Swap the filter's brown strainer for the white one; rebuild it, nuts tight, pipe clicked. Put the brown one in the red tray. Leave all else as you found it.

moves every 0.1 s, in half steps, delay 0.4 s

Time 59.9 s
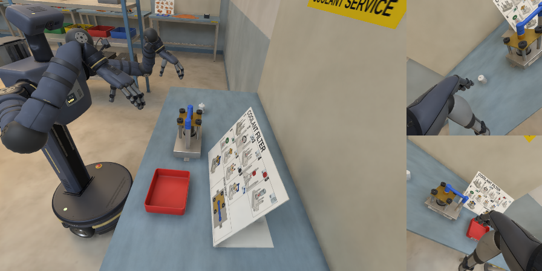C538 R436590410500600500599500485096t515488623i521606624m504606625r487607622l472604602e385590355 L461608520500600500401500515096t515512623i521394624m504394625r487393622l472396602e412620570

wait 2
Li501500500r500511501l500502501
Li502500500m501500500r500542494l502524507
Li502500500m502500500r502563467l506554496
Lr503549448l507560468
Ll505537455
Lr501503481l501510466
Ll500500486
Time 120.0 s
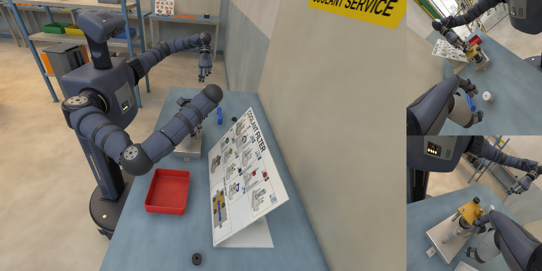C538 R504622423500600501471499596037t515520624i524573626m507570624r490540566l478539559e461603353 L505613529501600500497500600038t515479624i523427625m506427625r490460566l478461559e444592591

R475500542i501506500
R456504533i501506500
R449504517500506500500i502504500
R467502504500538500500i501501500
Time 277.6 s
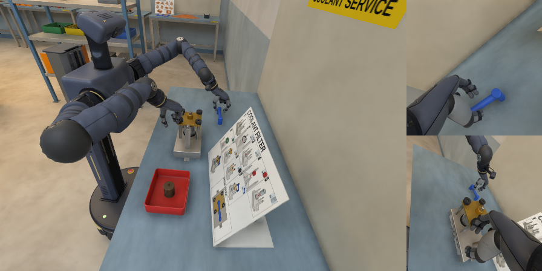C538 R472622428501600500574499568035t515520624i524571625m505569624r490540566l479539560e430573334 L535645498500600500400500502034t515478624i524429625m507429625r491460566l479461560e472579568

R555502482m499511503
R538502465m499502501
R518500456m500498499
R499500456m500496499
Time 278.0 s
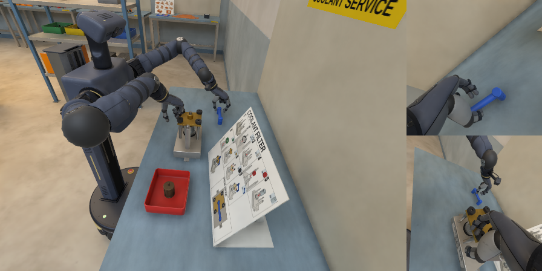C538 R474623438500600500573500568035t515520625i524573626m507569624r490540566l479539560e439568342 L534645498500600500400500502034t515478624i524429625m507429625r491460566l479461560e471579568

R483500458m500496499
R465500470i499495499
R449500492e470498484
R445500521i501494499e493482501
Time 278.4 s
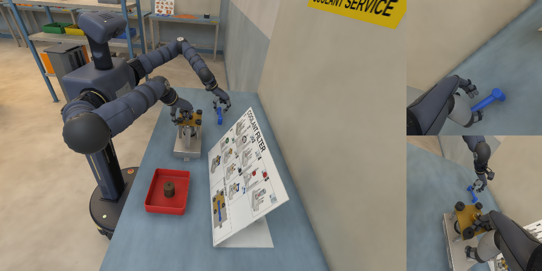C538 R483623430500600500573500568041t515520624i524576626m506576626r490540566l479539560e435573337 L535645498500600500400500502034t515478624i524429625m507429625r491460566l479461560e471579568

R452500545i502498499
R476500555i501501500
R496504555i500502501
R523506542i500502501m501510503
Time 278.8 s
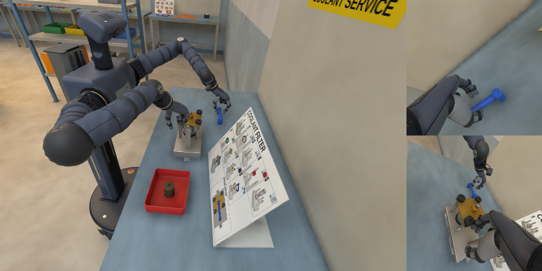C538 R477623424500600500574500568038t515520624i522573625m506573625r490540566l479539560e429575333 L535645498500600500400500502034t515478624i524429625m507429625r491460566l479461560e472579568

R544506527m501512503
R555504504m500514504
R555502482m499511503e504508499
R537502466m499501500e484512482
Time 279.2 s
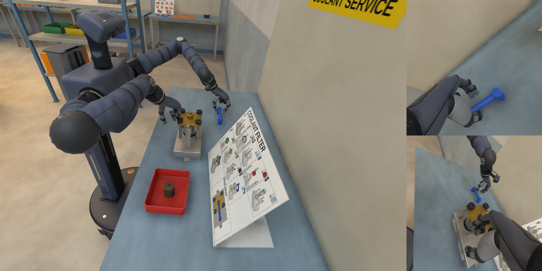C538 R471623434501600500573500568033t515520625i524572625m506565623r490540566l479539560e435569338 L534645498500600500400500502034t515478624i524429625m507429625r491460566l479461560e472579568

R520500458m499499499
R499500456m500496499
R482500456
R465500470m500498500
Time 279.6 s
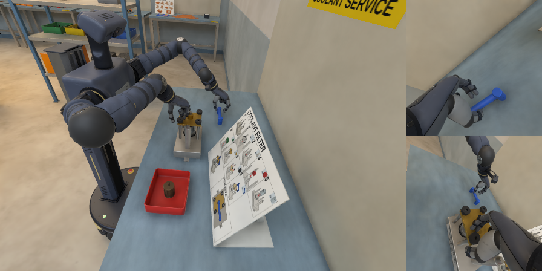C538 R482623435500600500573500568040t515520624i524573626m507577627r490540566l479539560e439571340 L535645498500600500400500502034t515478624i524429625m507429625r491460566l479461560e472579568

R450500490i500494499
R445500521i501493499
R452500545e516472518
R476500555
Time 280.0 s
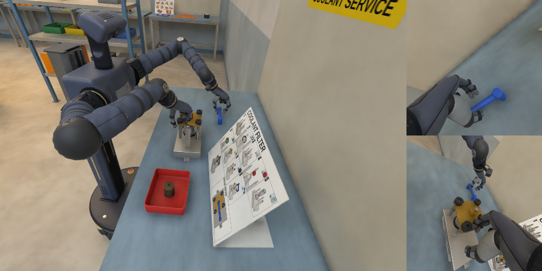C538 R482623427500600500573500568041t515520624i524578626m506575626r490540566l479539560e433574335 L535645498500600500400500502034t515478624i524429625m507429625r491460566l479461560e471579568

R496504555i500502500
R523504545m502510503
R542506528i500502500m501512503
R557506506m501514504
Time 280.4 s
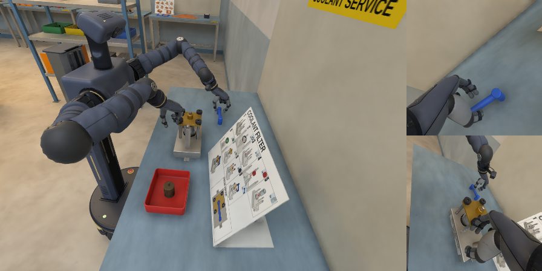C538 R472623428501600500574499568034t515520624i524571625m505569624r490540566l479539560e431573334 L534645498500600500400500502034t515478624i524429625m507429625r491460566l479461560e472579568

R558506487m500512503
R534504489m499503500
Rm499503500
Rm499502500
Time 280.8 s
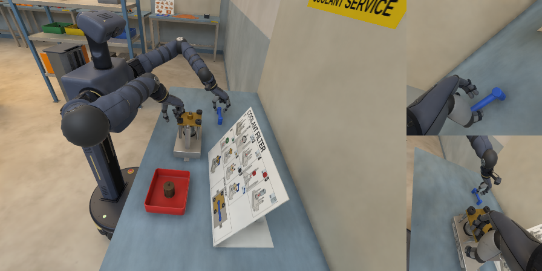C538 R474623438500600500573500568035t515520625i524572625m507568624r490540566l479539560e439569342 L534645498500600500400500502034t515478624i524429625m507429625r491460566l479461560e471579568

hold
hold
hold
R501500501500484500500 L500518503
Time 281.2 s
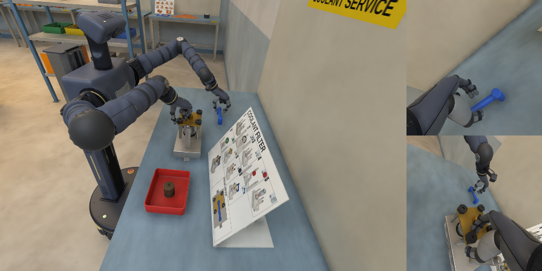C538 R482624435500600500573500568038t515520624i524573625m507574625r490540566l479539560e441571342 L534645498500600500400500502034t515478624i524429625m507429625r491460566l479461560e471579568

R500500503500466500500m500504501e500516492 L499534504500498500500
R500502503500444500500e510540490 L500534503
R501502504500426500500e530578493 L501522501
R501502504499412501500m501507501e548602506 L501514501t500496500i500503500m500505500
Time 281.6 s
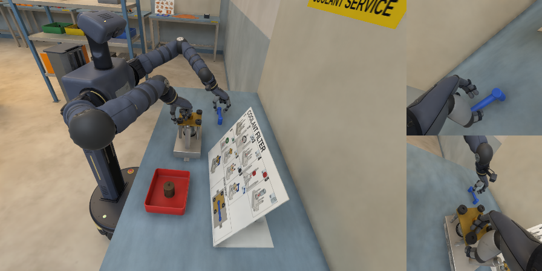C538 R482624436500600500573500568037t515520624i524573625m506572625r490540566l479539560e441571342 L535645498500600500400500502034t515478624i524429625m507429625r491460566l479461560e471579568

R503502503499400501500e559590528 L501508501
R500502503501392501500t500505500i500496501m500495500 Lm500505500
R499500501501388501500i500496500m500494499 Lt499497500i500503500m500505500
R499498501500404500500t500505500i500495500m500494499 Lt499497500m500505500
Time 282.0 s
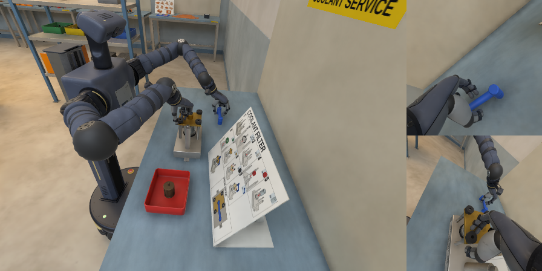C538 R482624436501600500543500590037t515520624i524573625m506572625r490540566l479539560e443580339 L534651498500600500400500501034t515478624i524429625m507429625r491460566l479461560e473582568

R499498501500448500500t500505500i500494500m500494500 Lt500497500i500503500m500505500
Rt500504500m500495500 Lt500497500i500503500m500505500
Rt500499500i499500500m500495500 Lt500497500i500503500m500505500
R499500499500518500500m500495500 Lt500501501i500503501m499500500
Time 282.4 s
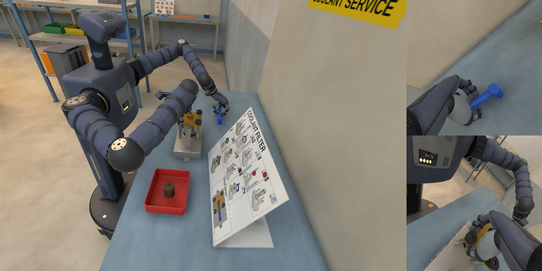C538 R482624436500600500458500591031t515524624i524569625m506571625r490540566l479539560e459596351 L534652498500600500400500501023t515473624i524433625m507436625r491460566l479461560e473582568

R500500500499560501500m500498500e466482463 Lt500501500i500503500
R500500500500594500500t501508499i500495499m500498499l500500499 Lt500501500i500504500
R499500499501606499500t501514497i500492499m500496498r500500497l501500497 Li500505500
R499498499501606499500t502519495i499489498m500493497e443450458
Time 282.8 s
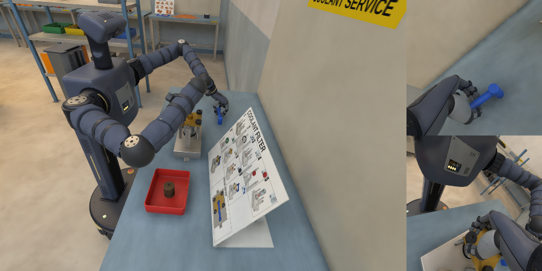C538 R482624436500600500446500584026t515526625i524567626m506566625r490540566l479539560e460596352 L534652499500600500400500501017t515471624i524437625m507441626r491460566l479461560e473582568

R499498501500598500500i499490497r500500497l501501497 Li499505500
R499498501501592499500t504518495i498489497m499491497r500500497l501501497 Lt501492499i499502499m500503499r500499499l500500499
R499498501501590499500m499492497r500500497e487448504 Lt501485497i499504498m500506498r500500497l500500498
R499498501501590499500t505519495r500500497l500500498 Lt502480494i498507497m500508497l501500497
